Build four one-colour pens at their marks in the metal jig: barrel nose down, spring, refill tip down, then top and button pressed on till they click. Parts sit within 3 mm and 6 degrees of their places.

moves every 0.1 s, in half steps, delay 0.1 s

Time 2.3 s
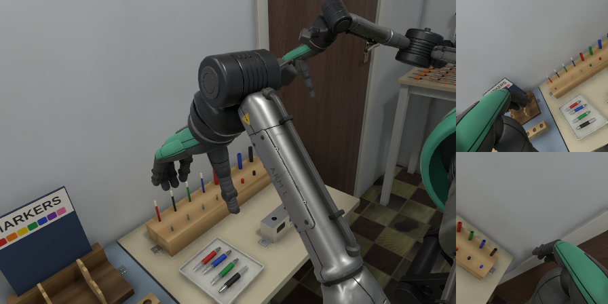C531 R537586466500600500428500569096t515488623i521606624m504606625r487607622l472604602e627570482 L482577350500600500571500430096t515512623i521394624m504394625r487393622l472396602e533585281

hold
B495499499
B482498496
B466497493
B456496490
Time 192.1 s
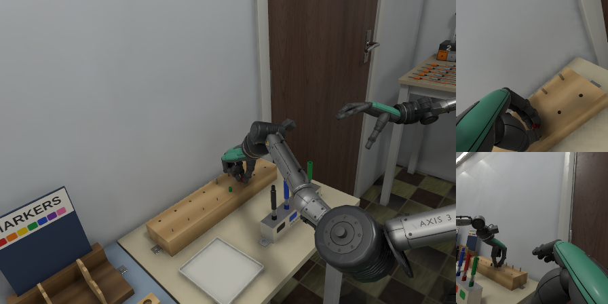C531 R581620463421552467438430537096t515488623i521606624m504606625r487607622l472604602e713589457 L497637442495600505563507423003t515463625i524445625m507445625r490460565l479461559e536599338

L501476498i500501500
L506466494500502500500l500500499
L519454488500506500500
L541446474500510500500e483488464
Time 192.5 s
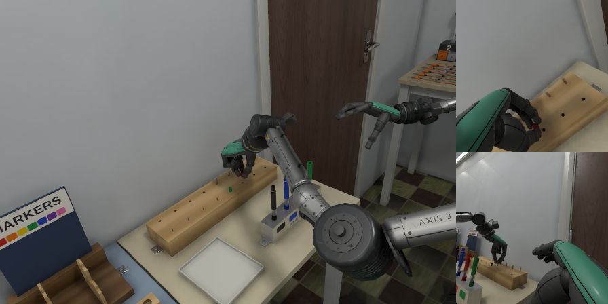C531 R581620463421552467438430537096t515488623i521606624m504606625r487607622l472604602e713589457 L498632441495600505563507423003t515463624i524445625m507445625r490460565l479461558e536598338

L559444459500516500500
L572446451500520500500
L577448449501520498500
L577452449499520497500
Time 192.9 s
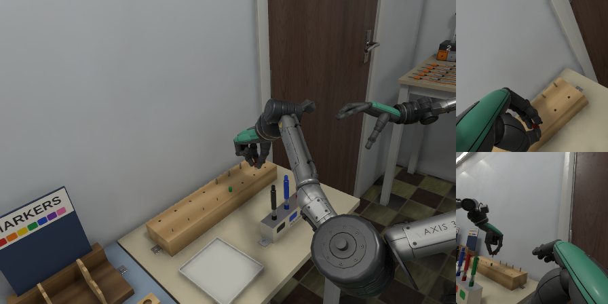C531 R581620463421552467438430537096t515488623i521606624m504606625r487607622l472604602e713589457 L509620434495600506555508417003t515463624i524446625m507445625r490460565l478461558e532596329

L577458449499520497500
L574464452498520499500
L567476454498518499500
L545498469499514497500
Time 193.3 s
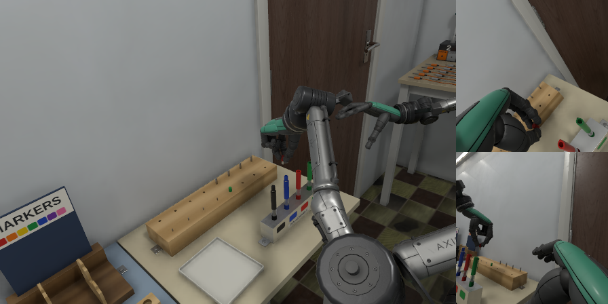C531 R582620463421552467438430537096t515488623i521606624m504606625r487607622l472604602e713589457 L526611424496600507542508410003t515463624i524446625m507445625r490460565l478461558e531595319

L525516483499508497500
L510516495
hold
hold
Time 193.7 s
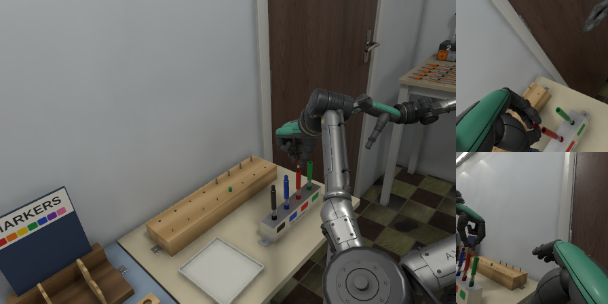C531 R581620463421552467438430537096t515488623i521606624m504606625r487607622l472604602e713589457 L533612419497600507536508407003t515463624i524446625m507445625r490460565l478461558e532595314

hold
L500504500498500499500
L502510501496500501500
L502512501496500501500
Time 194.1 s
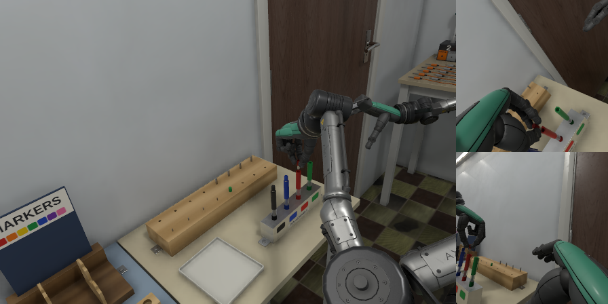C531 R582620463421552467438430537096t515488623i521606624m504606625r487607622l472604602e713589457 L533613419497600506536506407003t515463624i524446625m507445625r490460565l478461558e532595314

L499510502
L500512500
L500512500
hold
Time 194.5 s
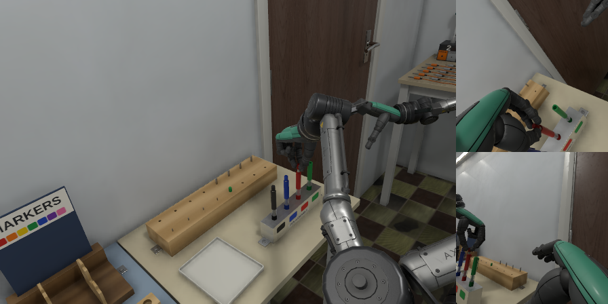C531 R581620463421552467438430537096t515488623i521606624m504606625r487607622l472604602e713589457 L533616419497600504536505407003t515463624i524446625m507445625r490460565l478461558e532596315

L500502500
hold
hold
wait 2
Lt500501500i500499500m500499500
